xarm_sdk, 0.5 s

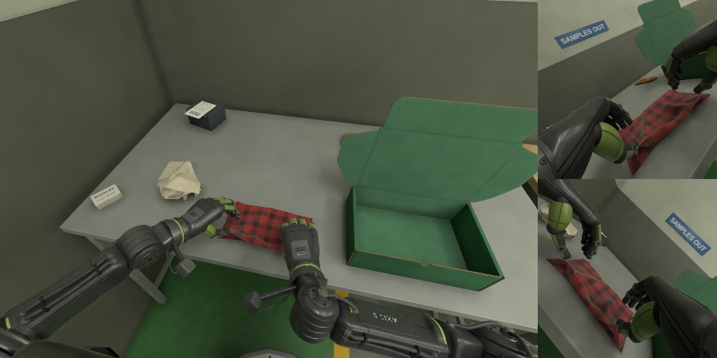R 394 25 61, 50 5 -86, 82 29 50, 30, tips 15 25 124, 21 69 125, 4 70 126, -13 70 122, -27 72 109. L 414 188 59, 38 -35 -85, -80 33 -50, 30, tips 15 -24 124, 21 -69 125, 4 -69 125, -13 -70 121, -28 -72 109. Base. Head 12 47. Camera 99 18 596, 67 14 -73, 21 -98 0
right.set_servo_cartesian([394.4, 24.5, 60.9, 150.1, 6.0, 106.1])
right.set_gripper_position(264)
right.move_thumb(15.1, 24.6, 124.1)
right.move_index(20.8, 69.2, 125.3)
right.move_middle(4.0, 69.6, 125.6)
right.move_ring(-12.9, 69.6, 121.9)
right.move_little(-27.3, 71.7, 109.1)
left.set_servo_cartesian([414.4, 188.4, 58.6, -149.8, -8.7, -117.8])
left.set_gripper_position(265)
left.move_thumb(15.0, -24.3, 124.3)
left.move_index(21.3, -69.3, 125.4)
left.move_middle(3.9, -69.1, 125.0)
left.move_ring(-13.0, -69.8, 121.2)
left.move_little(-27.5, -71.8, 109.4)
base.move(0.0, 0.0, 0.0)
head.move(11.9, 46.8)

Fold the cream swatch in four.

right.set_servo_cartesian([389.7, 24.1, 71.1, 151.7, 6.3, 106.1])
right.set_gripper_position(265)
right.move_thumb(15.2, 24.3, 124.2)
right.move_index(20.8, 69.3, 125.3)
right.move_middle(4.0, 69.7, 125.6)
right.move_ring(-12.9, 69.7, 121.9)
right.move_little(-27.2, 71.9, 109.1)
left.set_servo_cartesian([409.4, 188.6, 68.7, -151.2, -8.7, -118.0])
left.set_gripper_position(267)
left.move_thumb(15.3, -23.8, 124.0)
left.move_index(21.2, -69.4, 125.4)
left.move_middle(3.9, -69.2, 125.0)
left.move_ring(-13.0, -69.9, 121.2)
left.move_little(-27.5, -72.0, 109.4)
base.move(0.1, -0.1, 0.0)
